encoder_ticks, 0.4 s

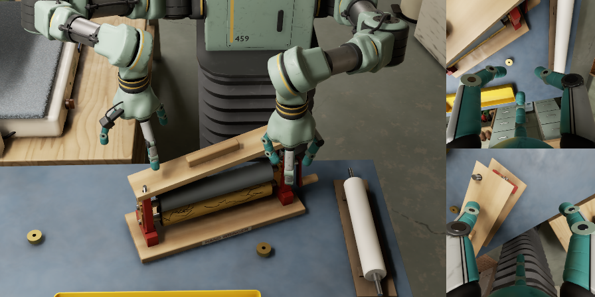R joints 116 50 -101 103 -111 117 -12, 472 -281 224, 0 0 -100, -91 -42 0, 142, tips 0 -81 147, 67 39 147, -70 40 147. L joints 105 6 -88 60 -127 131 118, 572 28 240, -2 7 -100, -34 94 7, 55, tips 0 35 147, 31 -18 146, -31 -18 146. Torso joints 399. Base. Camera 1487 -144 1148, -73 3 -68, 3 100 1
3366,2621,896,3220,783,3374,1909,142,0,-81,147,67,39,147,-70,40,147,3247,2113,1046,2732,598,3541,3387,55,0,35,147,31,-18,146,-31,-18,146,399,0,0,2048

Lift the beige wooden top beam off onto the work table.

3368,2619,896,3218,783,3377,1908,142,0,-79,147,67,39,147,-68,39,146,3249,2113,1046,2735,598,3543,3388,57,0,39,147,34,-20,146,-34,-20,146,399,0,0,2048
